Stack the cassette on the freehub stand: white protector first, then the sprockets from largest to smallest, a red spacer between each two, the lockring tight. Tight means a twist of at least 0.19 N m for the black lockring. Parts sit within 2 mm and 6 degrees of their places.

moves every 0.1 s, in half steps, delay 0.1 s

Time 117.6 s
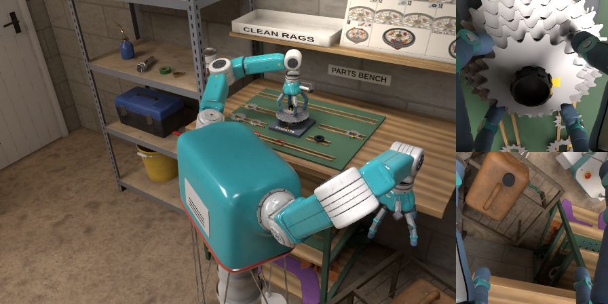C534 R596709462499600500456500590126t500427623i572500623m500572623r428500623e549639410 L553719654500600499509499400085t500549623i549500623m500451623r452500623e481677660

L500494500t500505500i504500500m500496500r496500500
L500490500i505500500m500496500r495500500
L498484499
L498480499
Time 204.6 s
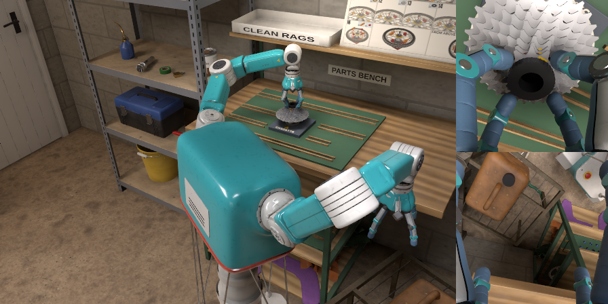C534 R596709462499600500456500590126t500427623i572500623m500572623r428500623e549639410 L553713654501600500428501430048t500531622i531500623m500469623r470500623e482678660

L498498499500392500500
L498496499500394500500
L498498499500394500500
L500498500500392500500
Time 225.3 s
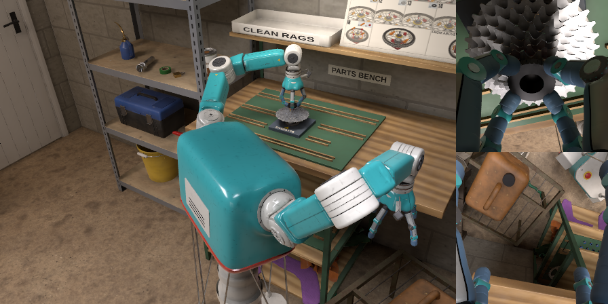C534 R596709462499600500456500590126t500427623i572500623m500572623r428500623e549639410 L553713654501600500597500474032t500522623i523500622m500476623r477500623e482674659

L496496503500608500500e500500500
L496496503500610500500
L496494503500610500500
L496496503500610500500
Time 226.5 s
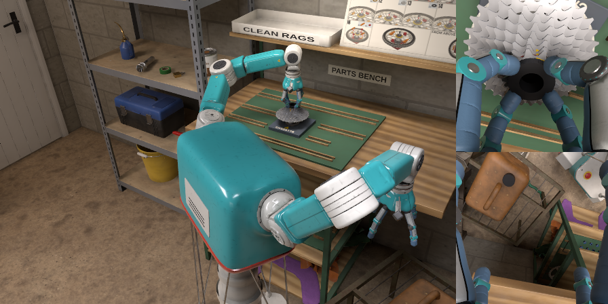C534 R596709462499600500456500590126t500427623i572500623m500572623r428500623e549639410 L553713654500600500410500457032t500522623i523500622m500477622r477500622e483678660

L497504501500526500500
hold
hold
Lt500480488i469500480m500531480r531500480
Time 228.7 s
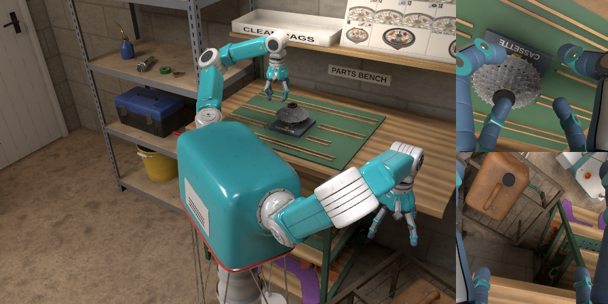C534 R596709462499600500456500590126t500427623i572500623m500572623r428500623e549639410 L535691630500600500416500445060t500537623i537500623m500463623r463500623e474665657

hold
L500498500
hold
L500498500
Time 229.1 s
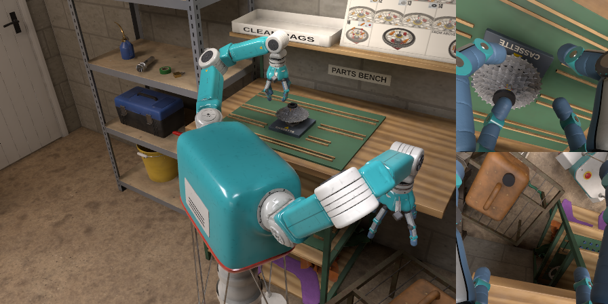C534 R596709462499600500456500590126t500427623i572500623m500572623r428500623e549639410 L535691630500600500416500445060t500537623i537500623m500463623r463500623e474665657

hold
hold
hold
hold
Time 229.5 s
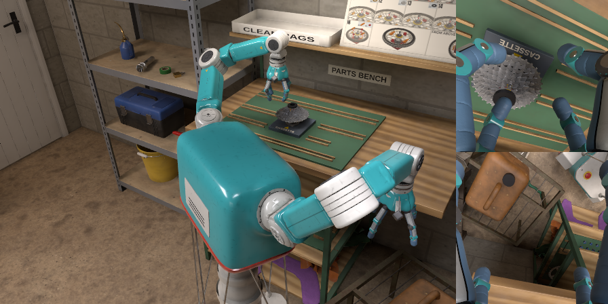C534 R596709462499600500456500590126t500427623i572500623m500572623r428500623e549639410 L535691630500600500416500445060t500537623i537500623m500463623r463500623e474665657

done
